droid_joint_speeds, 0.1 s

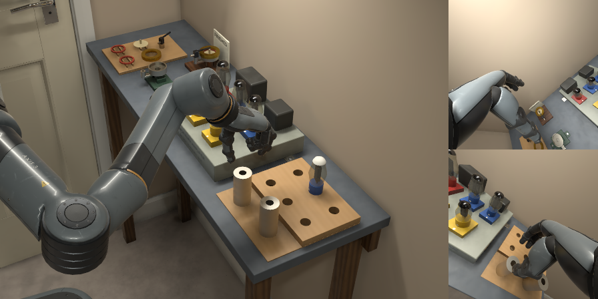R joints 33 74 -37 126 49 -67 53, 568 -228 113, 2 1 -100, 99 11 2, 48, tips 16 15 124, 26 79 125, 6 79 125, -13 40 66. L joints 94 81 -57 89 -91 86 -149, 576 230 398, 0 0 -100, -100 0 0, 96, tips 17 13 122, 29 -106 123, 6 -107 125, -18 -107 121. Torso joints 660. Camera 172 -1110 898, 29 72 -63, 93 -37 0

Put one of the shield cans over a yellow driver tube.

[-0.33, 0.39, 0.24, -0.22, 0.39, 0.37, -0.38, 0.50, 0.000, 0.000, 0.000, 0.000, 0.000, 0.000, 0.000, 0.000, 0.000, 0.000, 0.000, 0.000, -0.01, 0.01, 0.00, 0.00, 0.00, -0.01, -0.01, 0.00, 0.000, 0.000, 0.000, 0.000, 0.000, 0.000, 0.000, 0.000, 0.000, 0.000, 0.000, 0.000, 0.002]
